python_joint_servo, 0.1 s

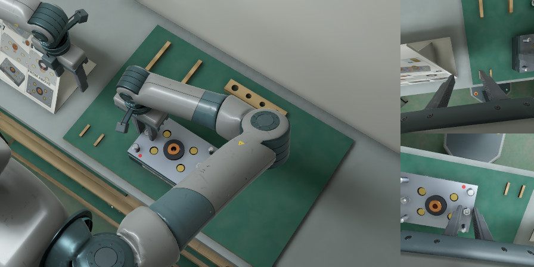R joints 75 14 -105 108 70 -78 -83, 463 18 84, 0 -1 -100, -2 100 -1, 28. L joints 80 52 -98 130 -105 83 -100, 447 236 174, 0 1 -100, 0 -100 -1, 68. Torso joints 829. Base. Camera -10 -527 1658, 32 25 -92, 57 -82 -3
right.servo_j([1.307, 0.237, -1.827, 1.885, 1.220, -1.364, -1.447])
right.gripper.move(0.028)
left.servo_j([1.390, 0.903, -1.704, 2.276, -1.838, 1.443, -1.743])
left.gripper.move(0.068)
torso.move(0.829)
base.move(0.000, 0.000, 0.000)

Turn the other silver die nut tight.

right.servo_j([1.368, 0.221, -1.899, 1.880, 1.262, -1.293, -2.084])
